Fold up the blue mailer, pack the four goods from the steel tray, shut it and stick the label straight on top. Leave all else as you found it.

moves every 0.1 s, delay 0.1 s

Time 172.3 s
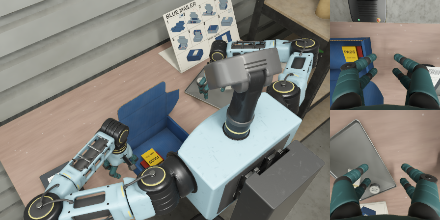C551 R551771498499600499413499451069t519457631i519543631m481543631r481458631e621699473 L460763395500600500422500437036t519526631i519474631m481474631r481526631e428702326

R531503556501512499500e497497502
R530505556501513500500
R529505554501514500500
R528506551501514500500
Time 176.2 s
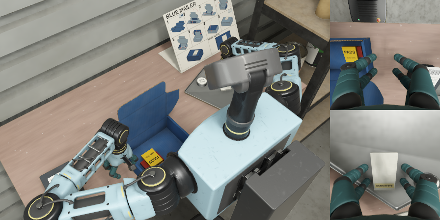C551 R568796532500600500403500476069t519457631i519542631m481542631r481457631e609708476 L460763395500600500422500437036t519526631i519474631m481474631r481526631e428702326

hold
Rt500505500i500494500m500495500r500505500
Rt500505500m500495500r500505500
Rt500505500i500495500m500495500r500505500
Rt500505500i500495500m500495500r500505500
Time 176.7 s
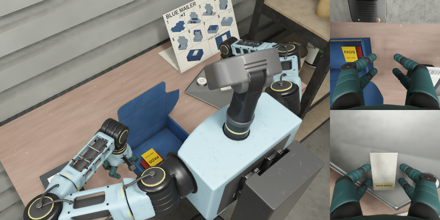C551 R568796532500600500403500476059t519463631i519539631m481539631r481462631e609708476 L460763395500600500422500437036t519526631i519474631m481474631r481526631e428702326

Rt500505500i500495500m500495500r500505500
Rt500505500i500495500m500495500r500505500
Rt500505500i500495500m500500501r500500501
Rt500505500m500501500r500499500
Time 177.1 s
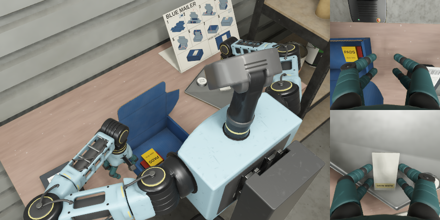C551 R568796532500600500403500476052t519467631i519536631m481536631r481466631e609708476 L460763395500600500422500437036t519526631i519474631m481474631r481526631e428702326

Rt500501500i500499500m500498500r500502500
Rt500503500i500493500m500492499r500508499
Rt500507499i500488498m500487498r500513498
Rt500509499i500485498m500486498r500514498
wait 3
R501499499
R501493499
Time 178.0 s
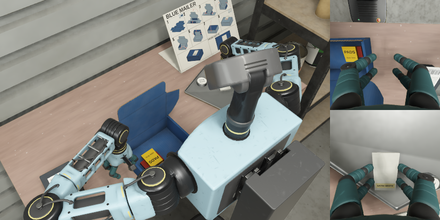C551 R568796532500600500403500476049t519469631i519534630m481533631r481468631e609708476 L460763395500600500422500437036t519526631i519474631m481474631r481526631e428702326

R500479497
R498464495e513482499
R495450489
R492444482500498500500
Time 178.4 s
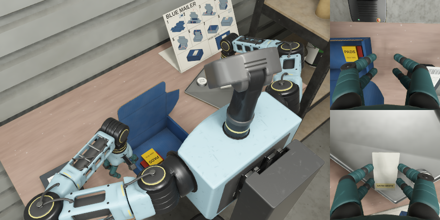C551 R568788532500600501403500476048t519469631i519534631m481533631r481468631e612705476 L460763395499600500422500437036t519526631i519474631m481474631r481526631e428702326

R485450469500494500500
R479462458499490500500
R473478448499486500500
R470489443499484500500
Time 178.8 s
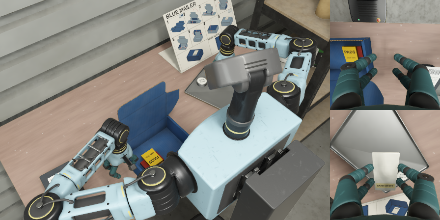C551 R563773521500600501405500469048t519469631i519534631m481533631r481468631e619699473 L460763395499600500422500437036t519526631i519474631m481474631r481526631e428702326

R468496440499485500500
R468499439499486500500 L500500499
R468500438499489500500
R469500439499490500500e489500506
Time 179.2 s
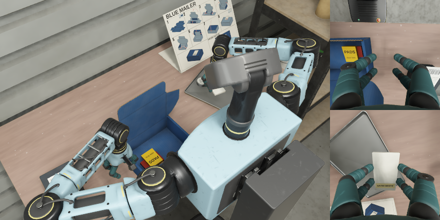C551 R552771502500600501412501453048t519469631i519534631m481533631r481468631e621699472 L460763395500600500422500437036t519526631i519474631m481474631r481526631e428702326

R468499439499491500500e485502508
R468499439499492500500e479503510
R466500440499493500500
R463500442499493500500
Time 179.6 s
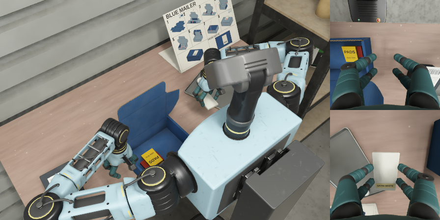C551 R542771482500600501417501445048t519469631i519534631m481533631r481468631e617699474 L460763395499600500422500437036t519526631i519474631m481474631r481526631e428702326

R459501447499494501500
R455501450499495501500
R452501453
R450501455500497501500e438512506
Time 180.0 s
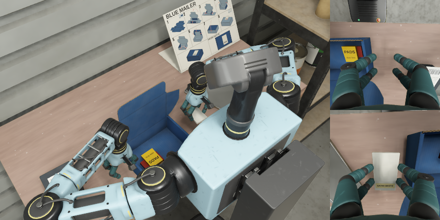C551 R527772464500600500421501439048t519469631i519534631m481533631r481468631e604703479 L460763395499600500422500437036t519526631i519474631m481474631r481526631e428702326

R450501455500497500500e436510502
R450502456500497501500e437509497
R452506458500497501500
R457513462
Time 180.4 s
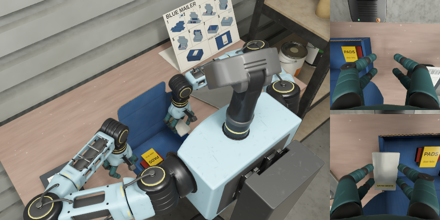C551 R510772449501600501423501437048t519469631i519534631m481533631r481468631e582707480 L460763395499600500422500437036t519526631i519474631m481474631r481526631e428702326

R470528473
R484542485499499501500
R495549495
R501547499
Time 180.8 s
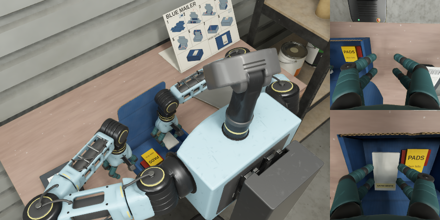C551 R500784440501600500424501435048t519469631i519534631m481533631r481468631e566715474 L460763395500600500422500437036t519526631i519474631m481474631r481526631e428702326

R503536500
R503525500
R502515501
R501509500
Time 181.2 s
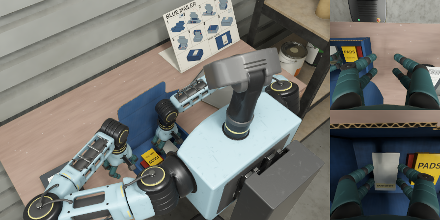C551 R500795440500600500424500435048t519469631i519534631m481533631r481468631e566719472 L460763395500600500422500437036t519526631i519474631m481474631r481526631e428702326

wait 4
R502501500
R502501501
hold
R502501501
hold
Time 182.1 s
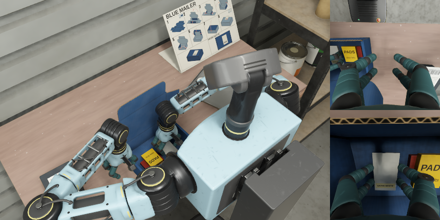C551 R500796440500600500424500435048t519470631i519534631m481533631r481469631e566720472 L460763395500600500422500437036t519526631i519474631m481474631r481526631e428702326

hold
R501500500
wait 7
Rt500505499i500490499m500491499r500508499
R502500500t500502500i500497500m500498500r500502500
R502501500t500499500i500501500m500501500r500499500
Rt500496500i500503500m500503500r500496500
Rt500493500i500505500m500505500r500494500
Rt500490500i500508500m500508500r500491500
R502501501500500500500t500490500m500505500r500490500
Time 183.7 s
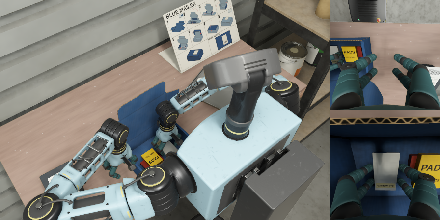C551 R500796440500600500424500435054t519466631i519537631m481536631r481466631e566720472 L460763395500600500422500437036t519526631i519474631m481474631r481526631e428702326

Rt500492500i500507500m500502500r500491500
Rt500495500
Rt500501500i500504500
R501500499t500503500m500499500
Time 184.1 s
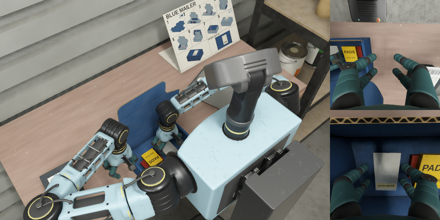C551 R500796440500600500424500435070t519456631i519543631m481541631r481457631e567720472 L460763395500600500422500437036t519526631i519474631m481474631r481526631e428702326

R501496499t500501500i500501500
R501490499t500504500i500493500m500493500r500507500
R501476500t500507500i500486500m500488500r500513500
R501462500t500510500i500483499m500485499r500517499
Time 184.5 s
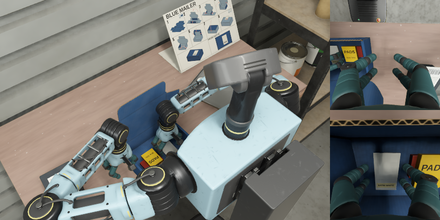C551 R500795440500600500424500435069t519458631i519543631m481540631r481456631e567719473 L460763395500600500422500437036t519526631i519474631m481474631r481526631e428702326

R503448502t500499500i500502500m500504500r500499500
R508444506i500507500
R523455518500499500500
R537471530
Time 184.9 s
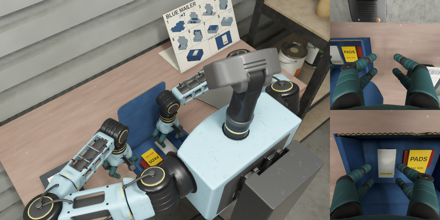C551 R501780441500600500424500435058t519462631i519536631m481535631r481464631e569713476 L460763395500600500422500437036t519526631i519474631m481474631r481526631e428702326

R549486540500498499500e556483512
R553493544500498499500e562483508
R554497545500498499500
R553498545500498499500
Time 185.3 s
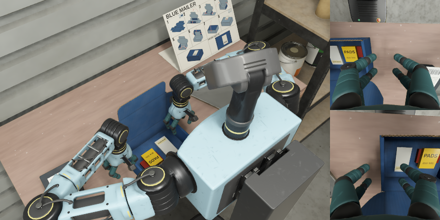C551 R517772454499600500425500433064t519460631i519540631m481540631r481460631e591706480 L460763395500600500422500437036t519526631i519474631m481474631r481526631e428702326

R551498547500497499500
R547498550500497499500
R538498556500496500500
R528499561501495500500
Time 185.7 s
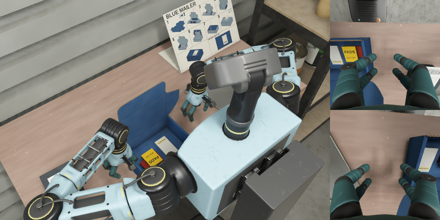C551 R532771468500600500427500431064t519460631i519540631m481540631r481460631e607703478 L460763395500600500422500437036t519526631i519474631m481474631r481526631e428702326

R520499564501494499500
R514499566501493499500
R511500567501493500500e494495503
R509501567501492500500
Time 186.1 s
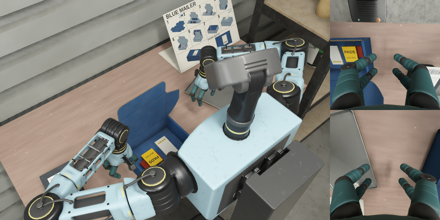C551 R540771490500600500432500427064t519460631i519540631m481540631r481460631e613701476 L460763395500600500422500437036t519526631i519474631m481474631r481526631e428702326

R508503568501491500500
R506504567501489500500
R504506565501489500500
R503506560502489500500
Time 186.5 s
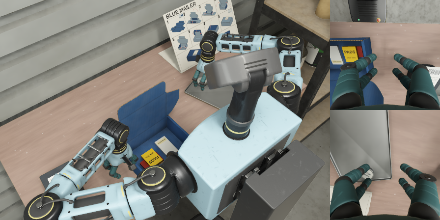C551 R542772516500600499441499419064t519460631i519540631m481540631r481460631e606701479 L460763395499600500422500437036t519526631i519474631m481474631r481526631e428702326

R502505547502491500500
R501503532502493500500
R500501516
R500500506
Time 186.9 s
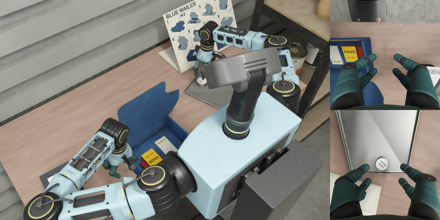C551 R543774532500600499450499413064t519460631i519540631m481540631r481460631e597703480 L460763395499600500422500437036t519526631i519474631m481474631r481526631e428702326

hold
hold
hold
hold
hold
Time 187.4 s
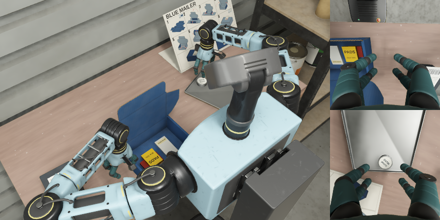C551 R543774533500600500451500413064t519460631i519540631m481540631r481460631e597703480 L460763395500600500422500437036t519526631i519474631m481474631r481526631e428702326

R499499498
hold
hold
hold
R500500499t500501500i500499500m500499500r500501500
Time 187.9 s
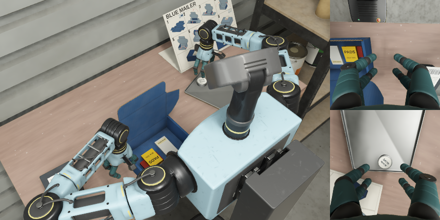C551 R543774532500600500451500413064t519460631i519540631m481540631r481460631e597703480 L460763395500600500422500437036t519526631i519474631m481474631r481526631e428702326

R500507499t500503500i500496500m500496500r500504500
R500517499t500506500i500490500m500490500r500510500
R500533500t500502500i500497500m500497500r500503500
R500545500t500506499i500492499m500492499r500508499
R499543500t500499500i500502500m500503500r500498500
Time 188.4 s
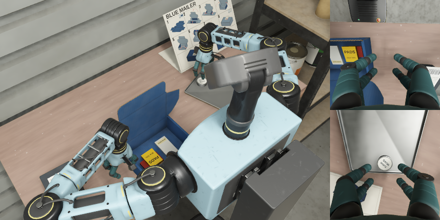C551 R542781533500600500451500413054t519464631i519534631m481534631r481466631e594707480 L460763395499600500422500437036t519526631i519474631m481474631r481526631e428702326

R500534499m500503500
R500523499
R501517498
R501511499
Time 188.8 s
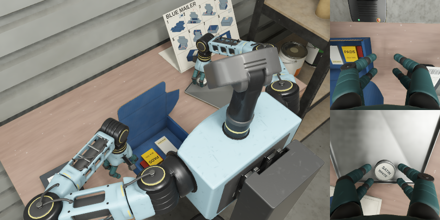C551 R542792533500600500451500413055t519464631i519535631m481536631r481465631e591711479 L460763395500600500422500437036t519526631i519474631m481474631r481526631e428702326

R501507499i500501500r500499500
R500503499
hold
hold
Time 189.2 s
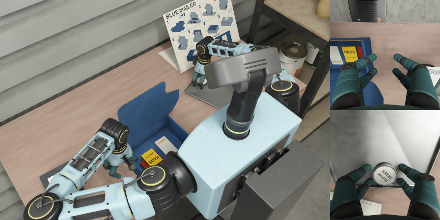C551 R542795533500600500451500413056t519463631i519536631m481536631r481464631e589712479 L460763395499600500422500437036t519526631i519474631m481474631r481526631e428702326

hold
Rt500505500i500495500m500495500r500505500
hold
Rt500505500
Rt500505500i500495500m500495500r500505500
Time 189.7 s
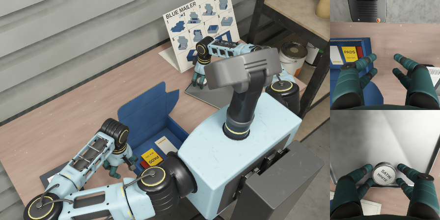C551 R542795533500600500451500413050t519467631i519533631m481533631r481466631e589712478 L460763395500600500422500437036t519526631i519474631m481474631r481526631e428702326

Rt500505500i500495500m500495500r500505500
Rt500505500i500495500m500495500r500505500
Rt500505500i500495500m500495500r500505500
Rt500505500i500495500m500495500r500505500
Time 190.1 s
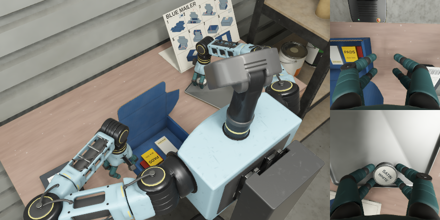C551 R542795533500600500451500413042t519472631i519530631m481529631r481471631e589712478 L460763395500600500422500437036t519526631i519474631m481474631r481526631e428702326

Rt500499500i500500501m500495500r500505500
Rt500499500m500501500r500505500
Rt500501500i500499500m500499500r500501500
Rt500506499i500494499m500495499r500505499
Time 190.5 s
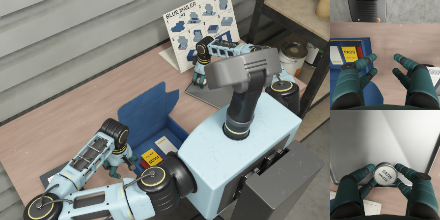C551 R542795533500600500451500413042t519471631i519529631m481527631r481475631e589712479 L460763395500600500422500437036t519526631i519474631m481474631r481526631e428702326

Rt500508498i500489497m500488497r500510497
Rt500510498i500485496m500485496r500514496
hold
Rt500508498
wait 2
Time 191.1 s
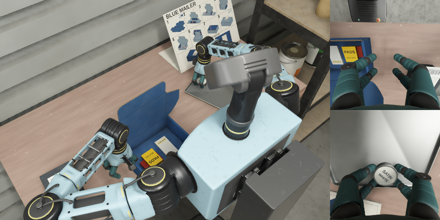C551 R542795533500600500451500413037t519474631i519528630m481526631r481476631e589712478 L460763395500600500422500437036t519526631i519474631m481474631r481526631e428702326

R501497500
R501491499e502493502
R501477498e508487504
R501462494e517480504
R501449487500501500500e523478504
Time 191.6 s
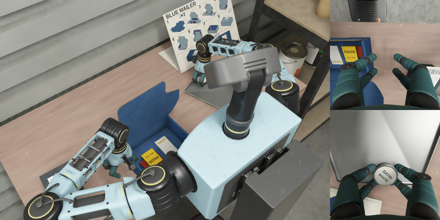C551 R542792533500600500451500413037t519474631i519528630m481525631r481476631e591710479 L460763395500600500422500437036t519526631i519474631m481474631r481526631e428702326

R500444479500502500500e527476502
R499452465499505500500
R499465451499509500500
R498480439499512500500
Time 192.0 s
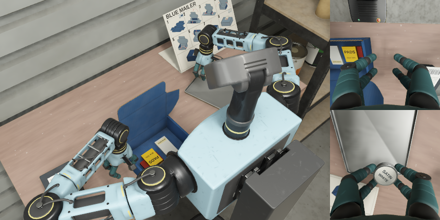C551 R542775525500600501448501415037t519474631i519528630m481525631r481476631e600702480 L460763395500600500422500437036t519526631i519474631m481474631r481526631e428702326

R497490434499513500500
R495496432499512500500
R493499431499510500500
R492500431499508500500
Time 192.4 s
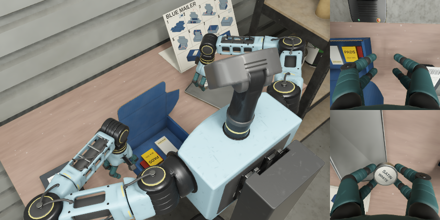C551 R540771501500600502435501424037t519474631i519528630m481525631r481476631e612700476 L460763395500600500422500437036t519526631i519474631m481474631r481526631e428702326

R490500431499507500500
R488500432498507500500e495500502
R483500434498506500500e485504505
R474500439499505500500e472506509
